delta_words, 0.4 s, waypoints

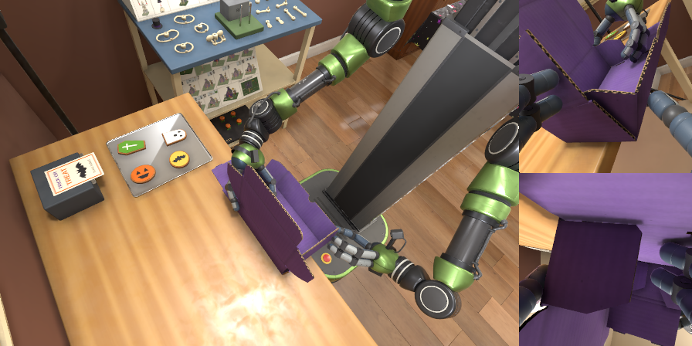R 56 668 306, 18 50 -85, 90 28 35, 81, tips 0 -50 146, 12 50 145, -12 45 147. L 258 641 212, -90 2 43, 33 68 66, 71, tips 0 44 146, 12 -45 146, -12 -43 147. Base. Camera 1486, 9 86 51, 99 -11 0

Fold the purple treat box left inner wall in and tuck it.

R down 9 tipleft 3 close 4t500503500i500497502m500500500 L left 13 up 5 near 4 tipaway 2 ccw 3 tipright 1 close 17t500490499i500509500m500508499 B500500500
